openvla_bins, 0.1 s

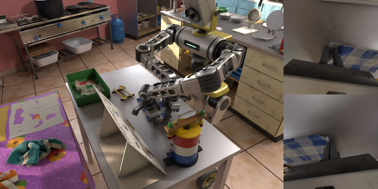R 133 118 1127, -16 83 54, 31 56 -77, 2. L 66 145 1116, 22 74 63, -31 -57 77, 16. Base. Camera 757, -4 -83 -56

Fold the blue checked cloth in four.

128 128 128 128 128 128 0 129 127 129 128 128 128 20 128 128 128
